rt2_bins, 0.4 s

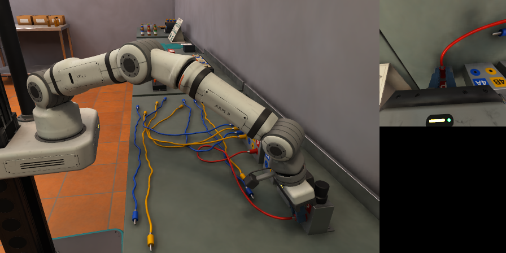R 676 -500 895, 33 -2 -94, 6 100 0, 13. Base. Camera 303 -938 1377, 20 88 -44, 98 -22 1

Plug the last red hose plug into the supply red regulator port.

0 129 128 127 128 128 128 200 128 128 128
